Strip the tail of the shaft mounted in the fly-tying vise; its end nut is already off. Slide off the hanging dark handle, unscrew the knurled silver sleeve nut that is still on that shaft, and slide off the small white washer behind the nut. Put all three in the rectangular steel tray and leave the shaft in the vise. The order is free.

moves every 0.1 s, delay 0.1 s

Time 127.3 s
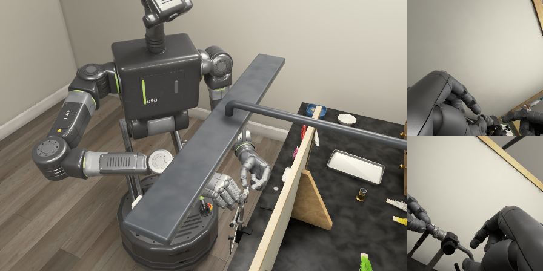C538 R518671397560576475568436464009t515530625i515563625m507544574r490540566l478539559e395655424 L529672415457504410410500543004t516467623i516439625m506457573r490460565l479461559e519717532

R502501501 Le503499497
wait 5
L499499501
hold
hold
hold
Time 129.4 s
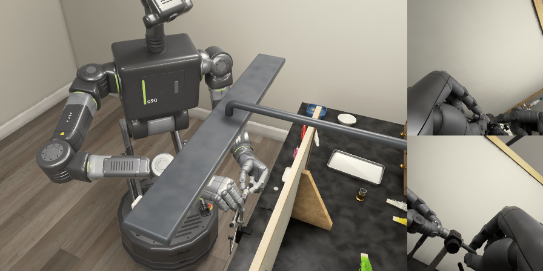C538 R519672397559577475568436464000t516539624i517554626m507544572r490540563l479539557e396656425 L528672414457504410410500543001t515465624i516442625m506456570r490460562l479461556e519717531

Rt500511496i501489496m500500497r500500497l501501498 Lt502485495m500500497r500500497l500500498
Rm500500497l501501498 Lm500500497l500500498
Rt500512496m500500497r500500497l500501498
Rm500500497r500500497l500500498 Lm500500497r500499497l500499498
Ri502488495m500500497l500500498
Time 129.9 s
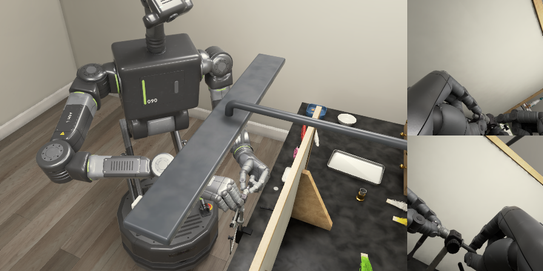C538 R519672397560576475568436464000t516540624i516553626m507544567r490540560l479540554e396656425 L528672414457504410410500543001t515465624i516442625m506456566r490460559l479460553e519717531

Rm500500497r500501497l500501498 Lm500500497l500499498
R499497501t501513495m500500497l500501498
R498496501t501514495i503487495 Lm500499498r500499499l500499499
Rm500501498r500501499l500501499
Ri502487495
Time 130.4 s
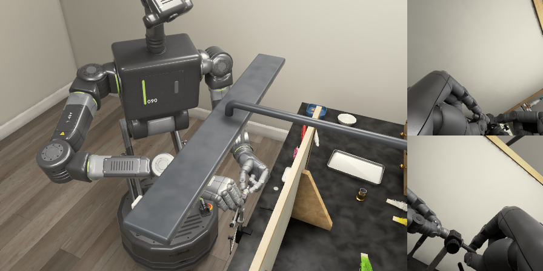C538 R519672396559577475568436464000t516540624i518553626m507544563r490541557l478541551e396656425 L528672414457504410410500543001t515465624i516442625m507455563r490459557l478459551e519717531

Rr500502499 Lr499498499
hold
hold
L500499503e504499501
L502499506e509499505
L503498509e510499508
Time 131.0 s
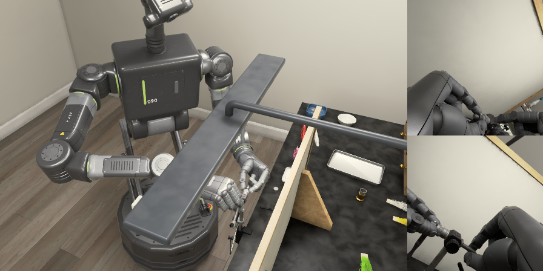C538 R519672397559577475568436464000t516540624i517553625m507545563r490543556l478542551e396656425 L528672415457504410410500543002t515465624i516442625m507455563r490457556l478458551e521717532

L503498510e508499508
L504498511e506500509
L505498513501500500500e507500510
L507495518502502500500e519497514
L509491523503506500500e536492518
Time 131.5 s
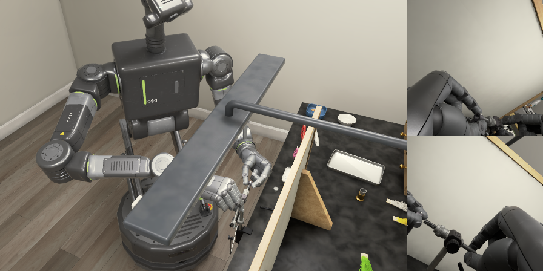C538 R519672397559577475568436464000t516540624i517553625m507545563r490543556l478542551e396656425 L531671421456505410410499544001t515465624i516442625m507455563r490457556l478458551e526717538

L512487529505510501500e556483524
L514483534507514502500e570471530
L518479539509516502500
L523478543511515501500
L528480544512512501500
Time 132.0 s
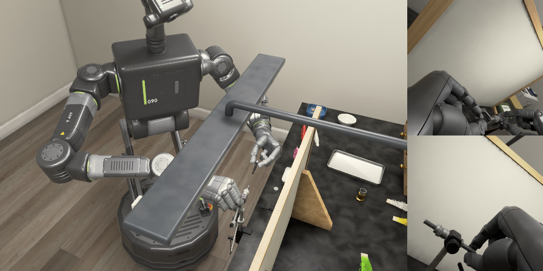C538 R519672397559577475568436464000t516539624i517553625m507545563r490543556l478542551e396656424 L539664439438515423422490562001t515465624i516442625m507455563r490457556l478458551e559700555

L531482544513508500500
L534485542513503499500
Rt500515494 L537489540512498498500
L541494537512493498500
L545498535513489497500
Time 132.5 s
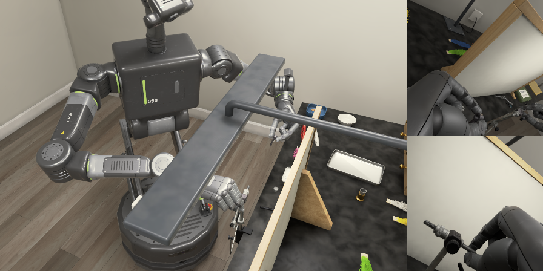C538 R520672397560577475568436464000t516539624i517553625m507545563r490543556l478542551e396656425 L557658460436532430423477560001t515465624i516442625m507455563r490457556l478458551e570679576

L546502531512486496500
L544505526511484495500
L544507522511483495500
L543508519511483495500
L542510517511483494500
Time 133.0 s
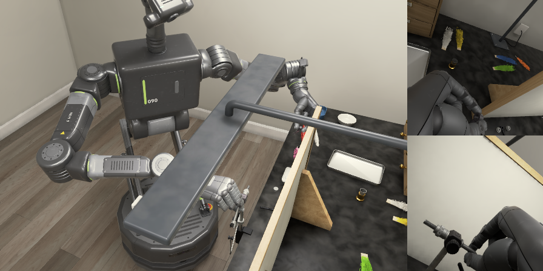C538 R520672397560577475568436464000t516539624i517553625m507545563r490543556l478542551e396656425 L581662472458551424409474533001t515465624i516442625m507455563r490457556l478458551e568676581

L540510514510483494500
L540511511510482494500
L539512508510482494500
L540513506510483494500e512481497
L540514505510483494500
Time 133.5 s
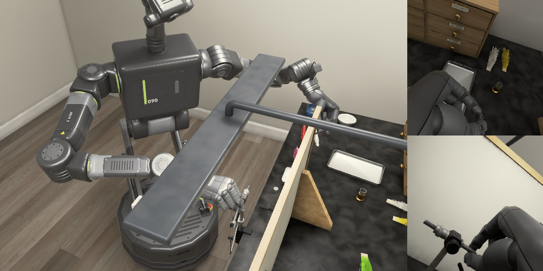C538 R520672397559577475568436464000t516539624i517553625m507545563r490543556l478542551e396656425 L603669477487567427402481500001t515465624i516442625m507455563r490457556l478458551e572670581

L541516502510483494500
L542517500510483494500
L543519496510484495500
L544521493510484495500e523457479
L542523491510486495500e524445473
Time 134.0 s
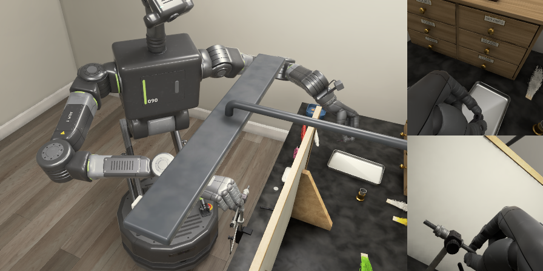C538 R520672397559577475568436464000t516539624i517553625m507545563r490543556l478542551e396656425 L626680476513579440405492470001t515465624i516442625m507455563r490457556l478458551e581655574

L538522489509488496500
L530521489507491498500
L520516490504494499500e510445463
L510512493502497499500e505469472
Le502488485
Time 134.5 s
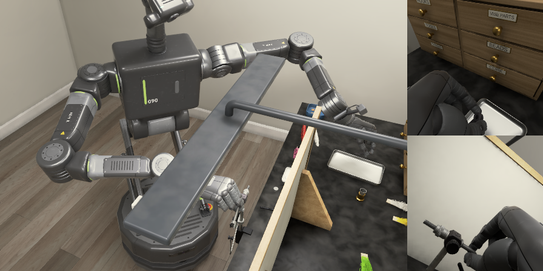C538 R520672397559577475568436464000t516539624i517553625m507545563r490543556l478542551e395656425 L641690471524584451410500456001t515465624i516442625m507455563r490457556l478458551e589628558

hold
L498498501
hold
L499500500
L500504498
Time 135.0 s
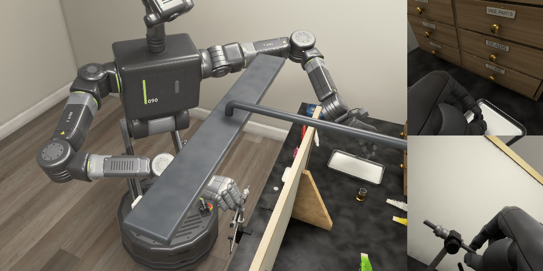C538 R520672397559577475568436464000t516539624i517553625m507545563r490543556l478542551e395656425 L641691471524584451410500456001t515465624i516442625m507455563r490457556l478458551e589628557

L501509495
L502511493
L503511493
L503511493
L502512493500500500500
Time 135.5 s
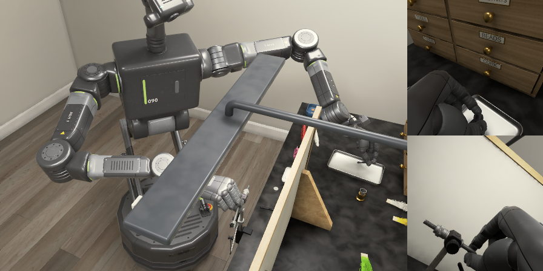C538 R520672397559577475568436464000t516539624i517553625m507545563r490543556l478542551e395656425 L643697467524584451410500456001t515465624i516442625m507455563r490457556l478458551e589624549

L502512493
L502511493
L503510493
L502508495
L500504498
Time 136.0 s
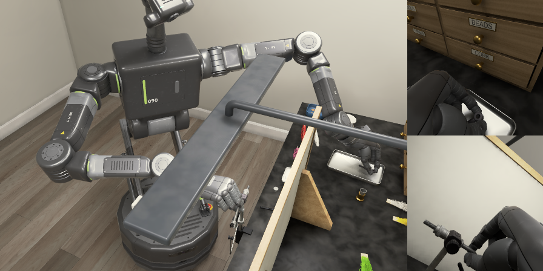C538 R520672397559577475568436464000t516539624i517553625m507545563r490543556l478542551e395656425 L645704464524584451410500456001t515465624i516442625m507455563r490457556l478458551e589623540

hold
hold
Lt501486495i502514495
Rt500521492i503482492r499500500 Lt500493498i501507498
Rt500522491i503481491 Lt499500500i500499500
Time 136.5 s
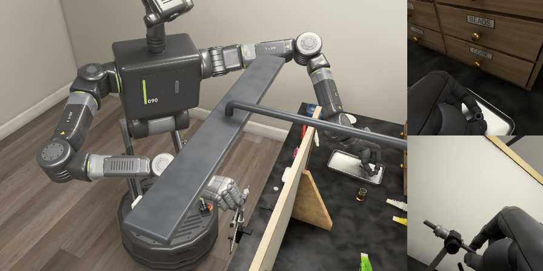C538 R520672397559577475568436464000t516539624i517553625m507545563r490543556l478542551e395656425 L645704463524584451410500456001t516465624i516442626m507455563r490457556l478458551e589623540

Ri503481491 Lt500501500
Lt500502500i500499500
Lt500503500i500499500
Lt500504500i500497500
Lt499507500i499492500m500500502r500501502l500501501
